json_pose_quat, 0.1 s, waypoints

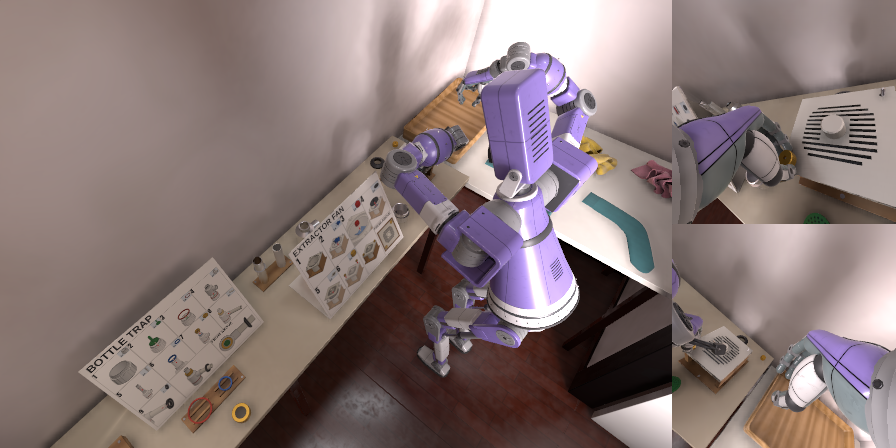R 445 -301 1184, 0 0 -100, 96 30 0, 27, tips 15 26 124, 24 68 125, 6 67 125, -10 40 66. L 448 -63 971, 0 0 -100, -66 -75 0, 19, tips 15 -29 124, 24 -63 125, 6 -63 124, -10 -40 64. Base. Camera -111 815 2097, 43 -37 -82, -67 -74 -2
{"right": {"position": [0.445, -0.301, 1.184], "rotation": [0.001, -0.593, -0.805, 0.000], "gripper": 0.027, "thumb": [0.015, 0.026, 0.124], "index": [0.024, 0.068, 0.125], "middle": [0.006, 0.067, 0.125], "ring": [-0.010, 0.040, 0.066]}, "left": {"position": [0.448, -0.063, 0.971], "rotation": [0.001, -0.936, 0.351, -0.001], "gripper": 0.019, "thumb": [0.015, -0.029, 0.124], "index": [0.024, -0.063, 0.125], "middle": [0.006, -0.063, 0.124], "ring": [-0.010, -0.040, 0.064]}, "base": [0.000, 0.000, 0.000]}

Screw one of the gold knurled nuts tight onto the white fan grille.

{"right": {"position": [0.445, -0.300, 1.184], "rotation": [0.000, -0.592, -0.806, -0.004], "gripper": 0.028, "thumb": [0.015, 0.025, 0.124]}, "left": {"position": [0.448, -0.062, 0.971], "rotation": [0.001, -0.896, 0.444, -0.001], "gripper": 0.004, "thumb": [0.016, -0.037, 0.122], "index": [0.023, -0.058, 0.124], "middle": [0.006, -0.060, 0.124], "ring": [-0.010, -0.040, 0.061]}, "base": [0.000, 0.001, 0.000]}
